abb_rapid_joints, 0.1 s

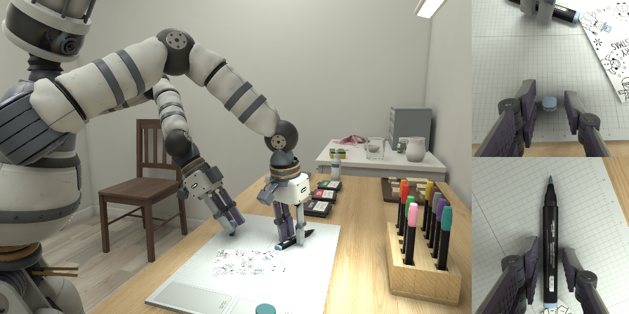R joints 138 -10 -23 85 49 -39 -61, 518 -254 28, 19 7 -98, 34 -94 0, 26. L joints 126 -6 57 100 -119 -38 81, 407 -154 37, 41 -42 -81, -72 -69 0, 30. Torso joints 410. Camera 134 -837 339, 38 90 -19, 92 -39 -2
T_ROB_R: MoveAbsJ [138.3,-10.0,-22.6,84.7,49.2,-39.5,-60.7], vmax, fine, tool0;
T_ROB_R: g_MoveTo 26.2;
T_ROB_L: MoveAbsJ [125.6,-5.6,57.5,100.0,-119.2,-38.0,81.4], vmax, fine, tool0;
T_ROB_L: g_MoveTo 30.4;
Set_torso [410.1];

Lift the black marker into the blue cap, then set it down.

T_ROB_R: MoveAbsJ [138.3,-9.9,-22.4,84.9,49.4,-38.9,-61.0], vmax, fine, tool0;
T_ROB_R: g_MoveTo 0.2;
T_ROB_L: MoveAbsJ [125.7,-5.6,57.5,99.9,-118.7,-37.7,80.9], vmax, fine, tool0;
T_ROB_L: g_MoveTo 0.0;
